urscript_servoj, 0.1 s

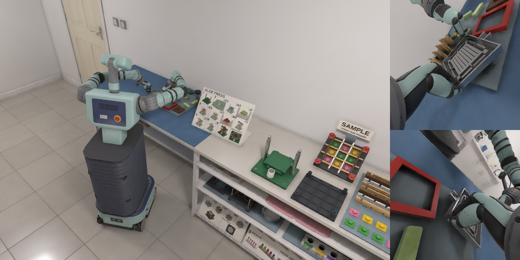R joints 83 54 -64 65 154 -103 -65, 587 -202 47, 9 5 -99, -51 86 0, 0, tips 13 35 104, 14 44 105, 5 37 53. L joints 94 34 -73 75 100 -57 16, 616 -37 46, 0 0 -100, -52 86 0, 0, tips 13 -35 104, 14 -44 105, 5 -37 54. Torso joints 156. Base. Camera -1371 -783 1240, 78 13 -61, 18 -98 3
servoj([1.4572, 0.9509, -1.1124, 1.1362, 2.6866, -1.7957, -1.1394]) # right
rq_move(255) # right
set_thumb([0.013, 0.035, 0.104]) # right
set_index([0.014, 0.044, 0.105]) # right
set_middle([0.005, 0.037, 0.053]) # right
servoj([1.6362, 0.5986, -1.2823, 1.3058, 1.7463, -0.9956, 0.2860]) # left
rq_move(255) # left
set_thumb([0.013, -0.035, 0.104]) # left
set_index([0.014, -0.044, 0.105]) # left
set_middle([0.005, -0.037, 0.054]) # left
set_torso([0.156])
set_base([0.000, 0.000, 0.0000])

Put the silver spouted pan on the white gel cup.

servoj([1.4681, 0.9587, -1.1106, 1.1440, 2.6980, -1.8080, -1.1226]) # right
rq_move(253) # right
set_thumb([0.017, 0.065, 0.087]) # right
set_index([0.020, 0.016, 0.087]) # right
servoj([1.6483, 0.6056, -1.2773, 1.3132, 1.7595, -1.0118, 0.2937]) # left
set_thumb([0.018, -0.066, 0.085]) # left
set_index([0.020, -0.015, 0.085]) # left
set_middle([0.005, -0.037, 0.053]) # left
